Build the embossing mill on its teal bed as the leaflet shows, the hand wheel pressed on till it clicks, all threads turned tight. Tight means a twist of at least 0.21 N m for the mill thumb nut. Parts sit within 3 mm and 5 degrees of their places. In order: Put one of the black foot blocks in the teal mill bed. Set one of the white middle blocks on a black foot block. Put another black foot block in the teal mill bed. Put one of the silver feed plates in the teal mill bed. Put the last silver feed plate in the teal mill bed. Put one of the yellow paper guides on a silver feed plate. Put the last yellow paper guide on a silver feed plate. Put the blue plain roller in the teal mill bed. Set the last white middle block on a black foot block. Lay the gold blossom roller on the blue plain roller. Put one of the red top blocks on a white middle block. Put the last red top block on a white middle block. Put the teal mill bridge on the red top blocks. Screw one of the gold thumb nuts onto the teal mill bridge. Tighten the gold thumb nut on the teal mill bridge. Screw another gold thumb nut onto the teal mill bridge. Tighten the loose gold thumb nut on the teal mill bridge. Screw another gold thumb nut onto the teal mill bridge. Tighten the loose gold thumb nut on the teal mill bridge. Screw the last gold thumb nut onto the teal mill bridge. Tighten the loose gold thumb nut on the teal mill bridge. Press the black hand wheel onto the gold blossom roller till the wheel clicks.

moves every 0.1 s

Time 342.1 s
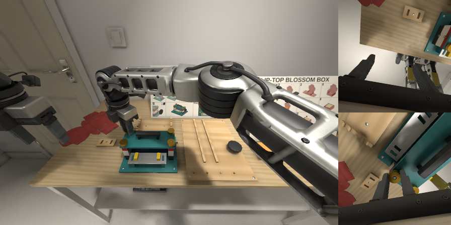C537 R462582330500600500578500437025e527521300 L418562302500600500600500500087e374526249 E500537

R500501501500519500500
R500501501500519500500
R500500501500519500500
R500500501500519500500
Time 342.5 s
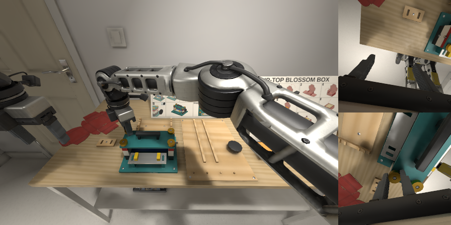C537 R462582330501600500559500419025e526521299 L418562302500600500600500500087e374526249 E500537

R500500500500519501500
R500500500500514501500
R500500500500507500500
hold
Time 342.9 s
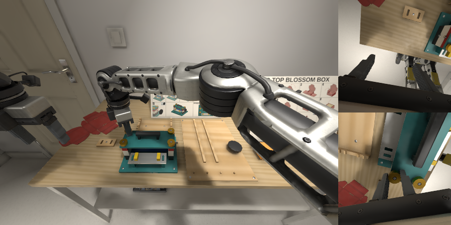C537 R462582330500600500546500411026e527520299 L418562302500600500600500500087e374526248 E500537

hold
R499500500500501500512
hold
R500501500
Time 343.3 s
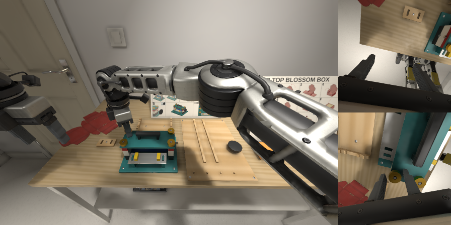C537 R462582330500600500546500411038e527520299 L418562302500600500600500500087e374526248 E500537

hold
R500497500
R500487500
R500483500
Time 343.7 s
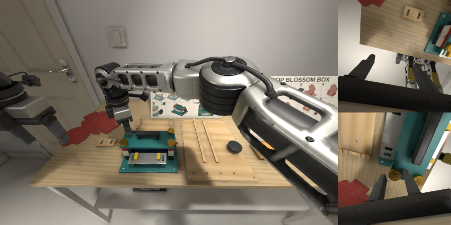C537 R462579330500600500546500411038e527519299 L418562302500600500600500500087e374526248 E500537

R500489500
R500497500
hold
hold
R503488500500499500535
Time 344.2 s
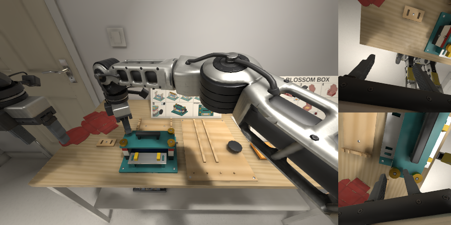C537 R462577330500600500546500411038e527518299 L418562302500600500600500500087e374526249 E500537

R507478500499496501500
R519482499499491502500
R529492499498486503500
R535498499497483504500
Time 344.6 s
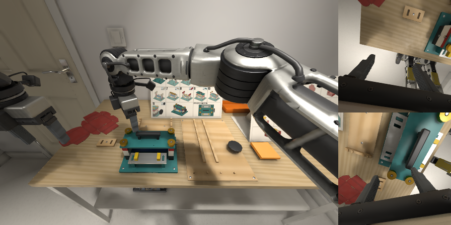C537 R469571330497600499556500417073e537514302 L418562302500600500600500500087e374526248 E500537

R535500498496482504500
R535501498496482503500
R535502499496482503500
R535503499496483503500
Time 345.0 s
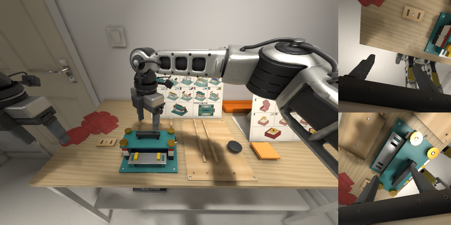C537 R484571329493599492576500435073e555515305 L418562302500600500600500500087e374526248 E500537

R535503498496483502500
R536503498496482502500
R536503498496482502500
R536504498496483502500
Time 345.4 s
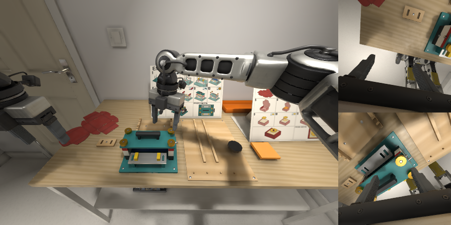C537 R500572328492598485591500458073e569517305 L418562302500600500600500500087e374526248 E500537

R536504498495483501500
R536504498495483501500
R536504498495483501500
R537505498495482500500
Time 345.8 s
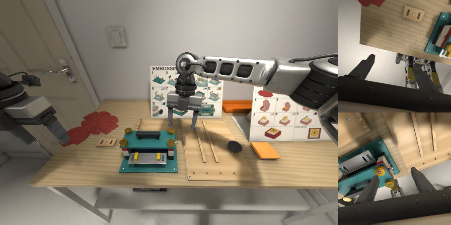C537 R515574327495597476598500482073e580520303 L418562302500600500600500500087e374526248 E500537

R537505499495482500500
R537506499495483500500
R537506499496483500500e517500493
R537507498496482499500e516501493
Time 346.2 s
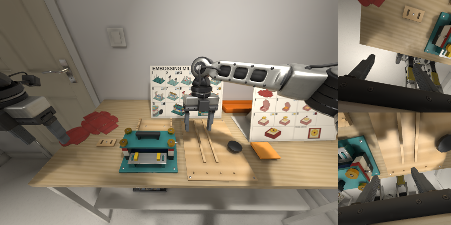C537 R532577327502595469600500508073e588522300 L418562302500600500600500500087e374526248 E500537

R537506498495482498500e513502494
R537507499495482498500
R538508500496483498500e513499493
R537509499496483498500e512496493
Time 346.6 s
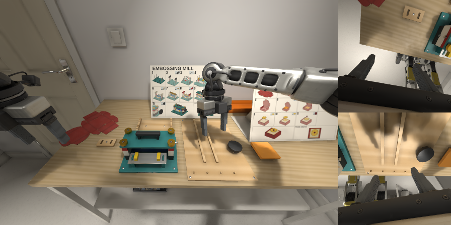C537 R548580326513593465594500534073e594523297 L418562302500600500600500500087e374526248 E500537

R538510499496482498500e511495493
R538511500496482498500e510494493
R537512500496483498500e510496493
R534514500496484497500e509501494
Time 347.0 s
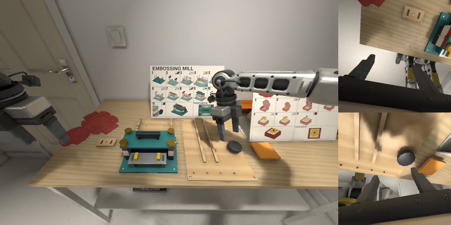C537 R564584326525590464582500557073e598521294 L418562302500600500600500500087e374526248 E500537

R530517500497486497500e508504495
R522518500498490498500
R513516500499494499500
R506510500500497499500
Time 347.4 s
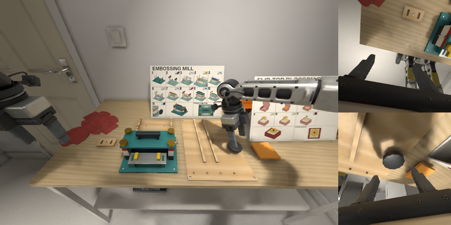C537 R574592325533588465572500570073e601523292 L418562302500600500600500500087e374526249 E500537

hold
R500500500500500500500
R500500500
R500501500500499500500
R500508500500495500500
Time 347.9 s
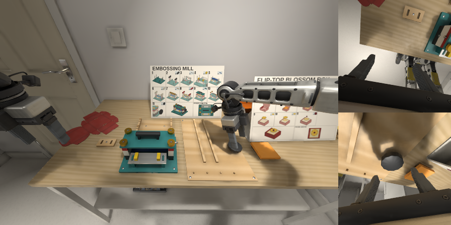C537 R574593326534588466571500571073e601524292 L418562302500600500600500500087e374526248 E500537

R501515499500492500500
R501519499500493500500
R500520500500496500500
R499518500
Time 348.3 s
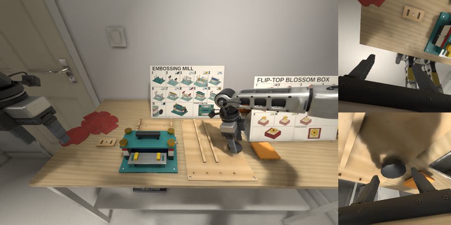C537 R575600325537588469564500577073e600527293 L418562302500600500600500500087e374526249 E500537

R500514500
hold
R500502500
hold
hold
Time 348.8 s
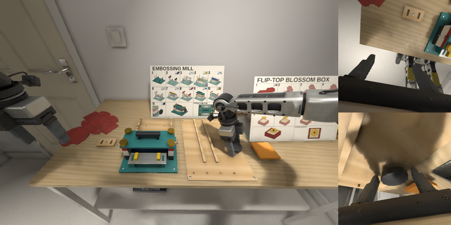C537 R575604325537588469564500577073e600529293 L418562302500600500600500500087e374526249 E500537

R500500500500500500460
R500500500500500500460
R500500500500500500460
R500500500500500500490
R500500500500500500490
R500500500500500500490
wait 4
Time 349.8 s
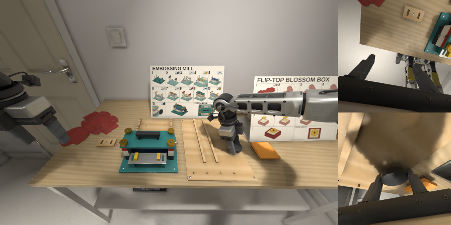C537 R575604325537588469564500577054e600529294 L418562302500600500600500500087e374526248 E500537

R497490500502499502500
R493481500504497505500
R488483501507495509500
R483492501508494512500
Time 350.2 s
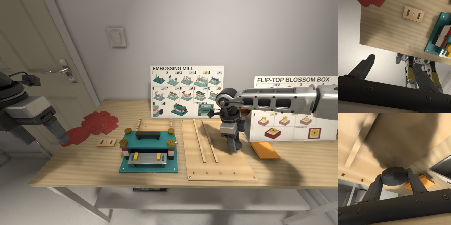C537 R572598325532592476561500580054e603526291 L418562302500600500600500500087e374526249 E500537

R481496501509493514500
R481497500509493514500
R481497500509493514500
R480498500509493515500
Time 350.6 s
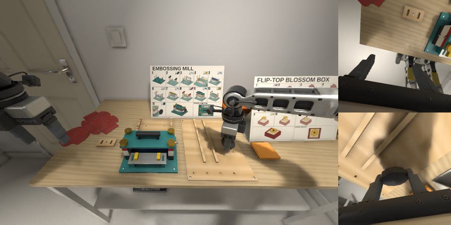C537 R563597326514599491552500585054e609526285 L418562302500600500600500500087e374526249 E500537

R480498500509492515500
R480498500508492515500
R480497500507493515500
R480497500507493516500
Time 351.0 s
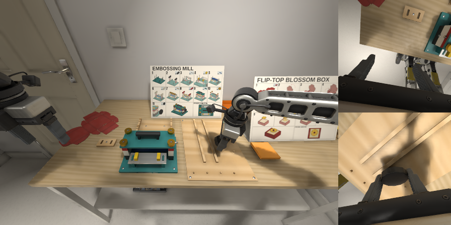C537 R555596326492600504542500591054e615528280 L418562302500600500600500500087e374526248 E500537

R480498499506493516500e511504487
R480498499506493516500
R479498498505492516500
R479498498505492516500
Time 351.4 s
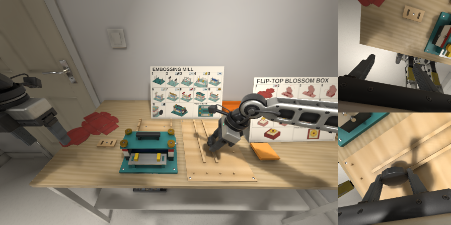C537 R546596325468594510531500595054e619531275 L418563302500600500600500500087e374527248 E500537

R480497498505493517500
R480497498504493517500
R480496498504493516500
R480496498504493516500
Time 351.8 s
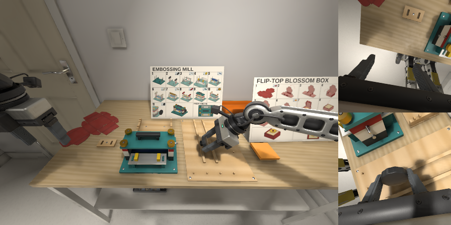C537 R537595324445583512521500598054e621535272 L418563302500600500600500500087e374527248 E500537

R481496497503493517500
R481497497502493517500
R481497497502492517500
R481496496502492517500
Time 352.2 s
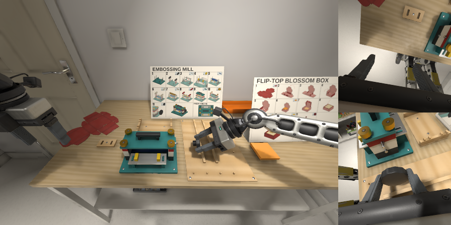C537 R529593323425566507510500600054e621541271 L418563302500600500600500500087e374527248 E500537

R481496496501493517500
R482496497501493516500
R487498498501496510500
R493499499
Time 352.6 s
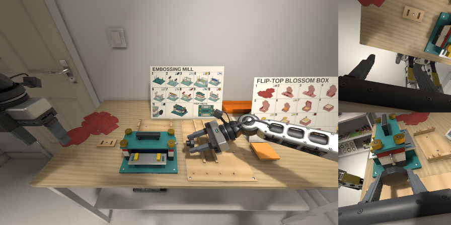C537 R521592322413548501501500600054e619549271 L418563302500600500600500500087e374527248 E500537

hold
R499500500
hold
hold
hold
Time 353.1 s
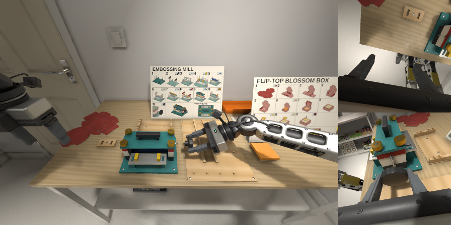C537 R521592322412548501501500600054e618549272 L418563302500600500600500500087e374527248 E500537

R493500500498499500500
R487500500497499500500
R486500500497500500500e494498511
R489499501497501500500
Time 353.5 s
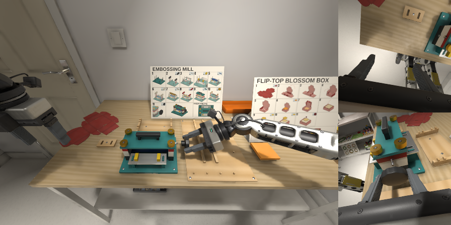C537 R517591322412548499501503600054e616548275 L418562302500600500600500500087e374527248 E500537

R493499500
hold
hold
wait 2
R499500500
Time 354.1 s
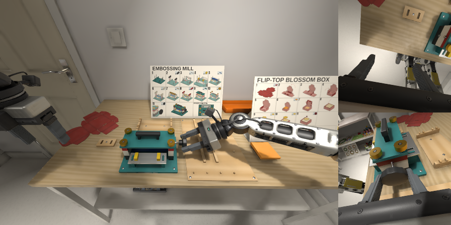C537 R515591322412548498501505600054e615548276 L418562302500600500600500500087e374526249 E500537

R498499501
R496499501
R495500500
R494500500
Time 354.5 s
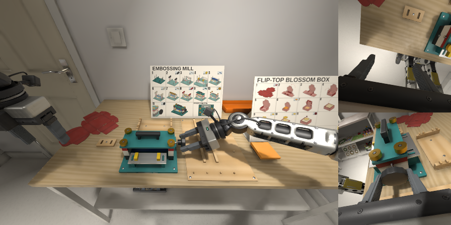C537 R513591322412548499501505600054e615548277 L418562302500600500600500500087e374526248 E500537

R494500500
R500500500
hold
hold
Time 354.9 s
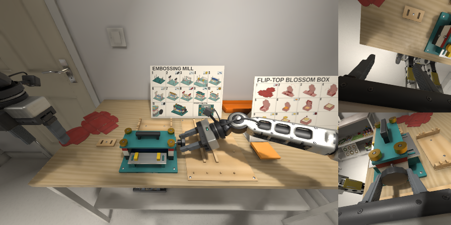C537 R513591322412548499501505600054e615548277 L418562302500600500600500500087e374526248 E500537

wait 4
R499500500
R497499500
R496499500
R496500500500499501500
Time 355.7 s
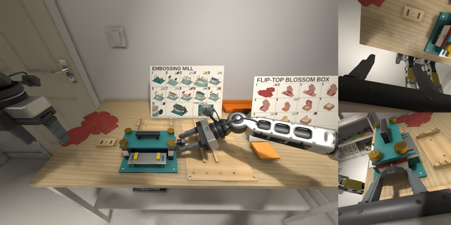C537 R513591322413549498501505600054e614548277 L418562302500600500600500500087e374526248 E500537

hold
R496499499
hold
R496500499
hold
R496498498
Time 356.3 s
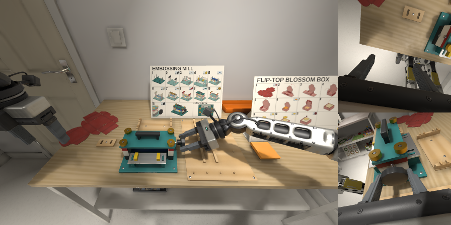C537 R513591322412548498500505600054e614548277 L418562302500600500600500500087e374526249 E500537

R496498499
hold
R496499501
hold
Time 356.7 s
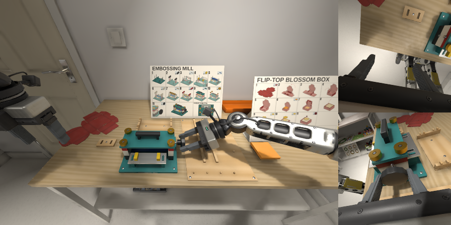C537 R513591322413548498500505600054e614548277 L418562302500600500600500500087e374526248 E500537

hold
R496500501
R497500500
R496501499
hold
R497501499
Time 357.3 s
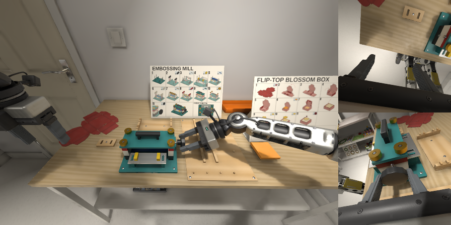C537 R513591322412548498500505600054e614548277 L418562302500600500600500500087e374526249 E500537

R497501498
R496501497
R496500496500500500500
hold
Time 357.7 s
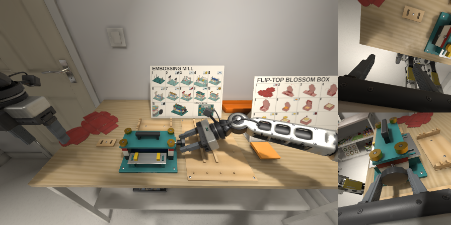C537 R513591322412548499501505600054e615548277 L418562302500600500600500500087e374526248 E500537

R497499498
R498499499
R498499499
R497500500500500500500
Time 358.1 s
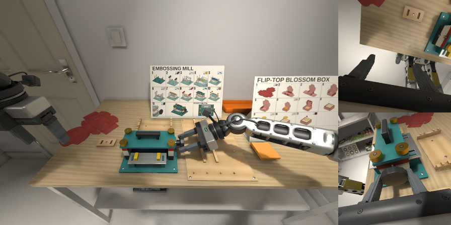C537 R512591322412548498501505600054e614548277 L418562302500600500600500500087e374526248 E500537

R497500500
R497500500
R497500500
R497500500
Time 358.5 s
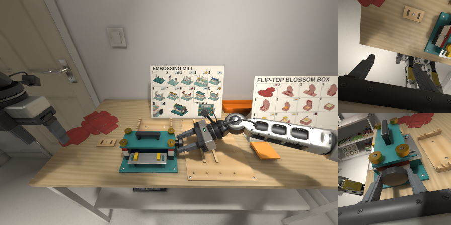C537 R511591322412548499501505600054e614548278 L418562302500600500600500500087e374526248 E500537

R497500500
R497500500
R496500500
R495500500500500500500
hold
hold
R496500499
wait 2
R499500500500500500500
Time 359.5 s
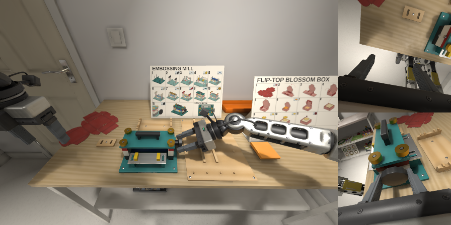C537 R510591322412548499501505600054e613548279 L418562302500600500600500500087e374526248 E500537

hold
R499500500
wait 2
R498500500
R496500500
R495500500
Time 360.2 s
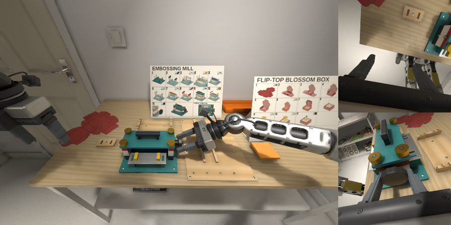C537 R510591322413549499501505600054e613548279 L418562302500600500600500500087e373526249 E500537

R494500500
R492500500
R491500500
R490500500
R489500500
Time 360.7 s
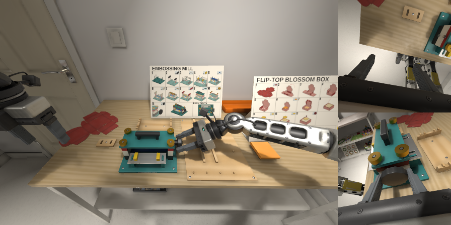C537 R510591322413549499501505600054e613548279 L418562302500600500600500500087e373526249 E500537

R489500500
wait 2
R492500500
R495500500
R498500500
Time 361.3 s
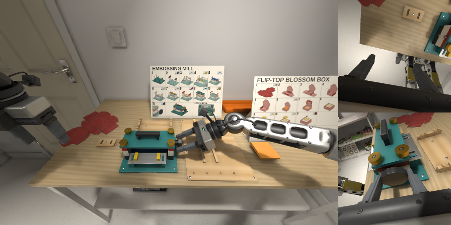C537 R510591322413549499501505600054e613548279 L418562302500600500600500500087e374526249 E500537

R500500500
R501500500
R502500500
R504500500
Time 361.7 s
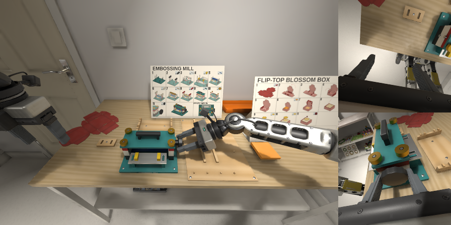C537 R511591322413548499501505600054e614548278 L418562302500600500600500500087e374526248 E500537

R504500500
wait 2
R500500500
R498500500
hold
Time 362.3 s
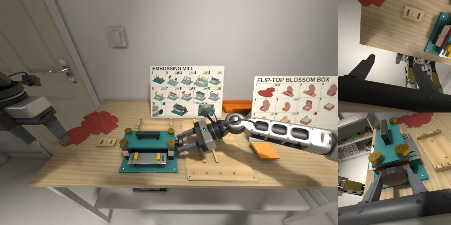C537 R511591322412548499501505600054e613549278 L418562302500600500600500500087e374526249 E500537

hold
hold
hold
R499500500500500500516
hold
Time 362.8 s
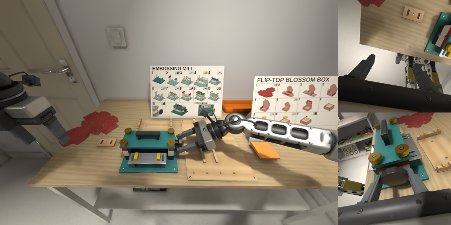C537 R510591322412548499501505600070e613549278 L418562302500600500600500500087e374526248 E500537

hold
hold
R501500500
R508496500
R516491500
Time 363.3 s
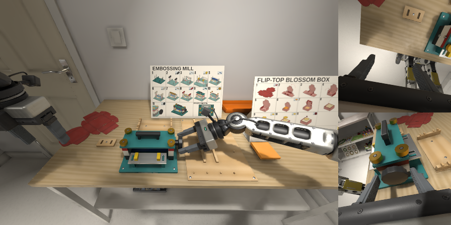C537 R513590322413548499501505600070e614548278 L418562302500600500600500500087e374526248 E500537

R524487500500499499500
R527486498500497498500
R525488495501492495500
R522492492501487492500
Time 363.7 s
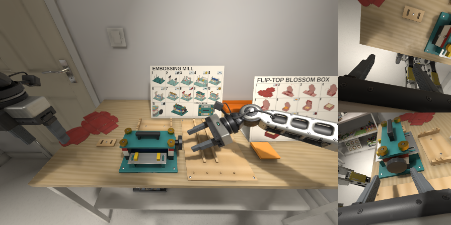C537 R523584320416553492494504600070e619544273 L418562302500600500600500500087e374526249 E500537

R521493492501485490500
R520493491502485490500
R520493490502485490500
R521493491503485490500
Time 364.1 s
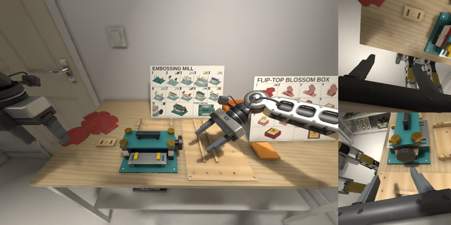C537 R532581316428565477472504596070e618540274 L418562302500600500600500500087e374526249 E500537

R521493492504485490500e498487505
R521493492504485491500
R521493492504484491500
R521493492505484491500
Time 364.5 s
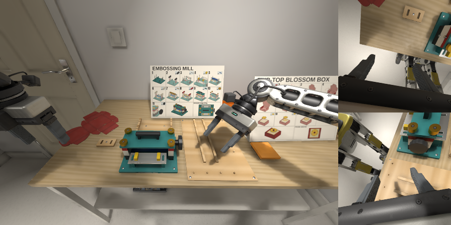C537 R542578313444576466451503587070e618535276 L418562302500600500600500500087e374526248 E500537

R521493492505485491500
R521493493506485492500
R521493494506485492500
R521493493507485492500
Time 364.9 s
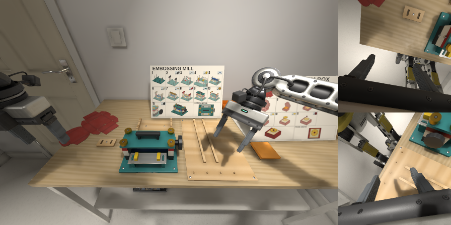C537 R551575310462585463433503575070e618532276 L418562302500600500600500500087e374526249 E500537

R521492493507485493500
R521492494507485494500
R521492495508484494500
R521492495508484494500
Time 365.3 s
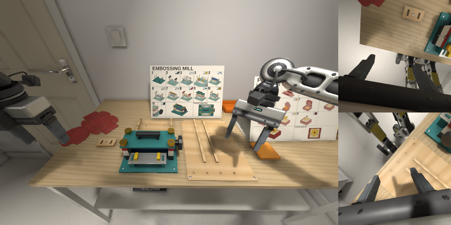C537 R560571307478592467418501557070e620529273 L418562302500600500600500500087e374526248 E500537

R521492494508485494500
R521492495509485495500e506492489
R521492496509485496500
R520492495509485497500
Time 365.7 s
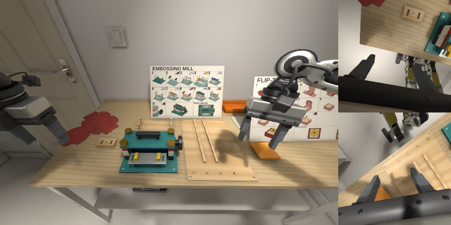C537 R569568305491597476407501538070e623527268 L418562302500600500600500500087e374526249 E500537

R520492495509485497500
R520491496510485497500
R519491496510485498500
R519492496510485498500
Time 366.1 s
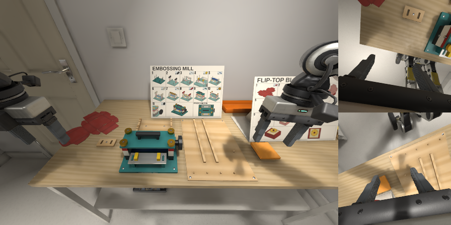C537 R577564303498599490401500516070e627526260 L418562302500600500600500500087e374526248 E500537

R519491496510485499500
R518492496509486499500
R511495498505491500500
hold
